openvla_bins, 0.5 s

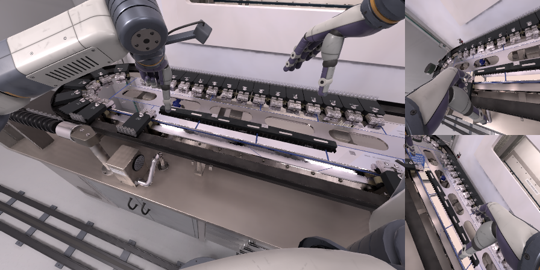R 236 -134 358, 0 68 73, -23 -71 66, 96, tips 15 -12 123, 21 106 124, 4 106 125, -13 107 122, -28 104 102. L -103 -112 438, 0 68 73, 23 71 -66, 72, tips 15 12 123, 15 -106 124, 6 -44 74, -10 -40 66, -21 -39 60. Base. Camera 460, 0 -68 -73

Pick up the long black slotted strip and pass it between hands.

129 127 135 128 131 136 191 128 142 129 128 114 129 128 115 128 128 116 128 128 121 132 143 129 140 128 142 128 124 128 114 129 128 143 129 128 128 128 128 128 128 128 128 128 128 128 128
